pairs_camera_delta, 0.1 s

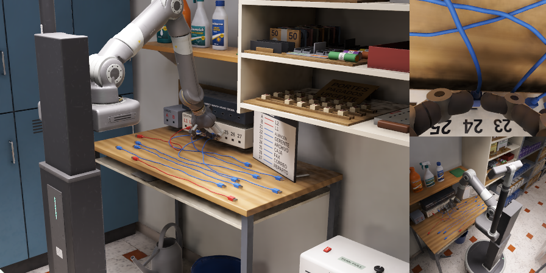R 37 2 2481, 34 65 69, -75 -25 61, 7, tips 0 -17 158, 30 96 176, 0 13 160, -30 95 176. Camera 1544, 0 -96 -27

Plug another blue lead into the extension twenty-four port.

position x=+3 y=+0 z=+1 rotation rx=+0.0 ry=-0.6 rz=-0.6 grip=-7 thumb thumb_x=+0 thumb_y=+12 thumb_z=-8 index index_x=+0 index_y=+0 index_z=+0 middle middle_x=+0 middle_y=-19 middle_z=-12 ring ring_x=+0 ring_y=+0 ring_z=+0
